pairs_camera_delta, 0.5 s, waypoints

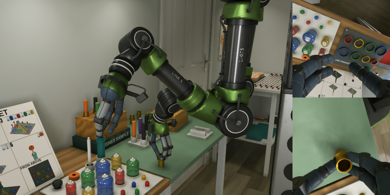R 56 225 1170, 6 98 16, 62 9 -78, 13, tips 0 -14 143, 12 17 146, -12 15 145. L -109 82 769, -28 92 27, -29 19 -94, 25, tips 0 21 145, 12 -21 146, -12 -20 146. Base. Camera 554, 0 -97 -25

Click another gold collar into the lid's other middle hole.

R: position x=+6 y=-56 z=+46 rotation rx=+0.1 ry=+5.9 rz=+1.8 grip=-13 thumb thumb_x=+0 thumb_y=+32 thumb_z=-20 index index_x=+0 index_y=-32 index_z=-16 middle middle_x=+0 middle_y=-28 middle_z=-15 | L: position x=+0 y=+0 z=+0 grip=-1 thumb thumb_x=+0 thumb_y=+0 thumb_z=+0 index index_x=+0 index_y=+0 index_z=+0 middle middle_x=+0 middle_y=+0 middle_z=+0 | base forward=+0 left=+0 turn_left=+0.0
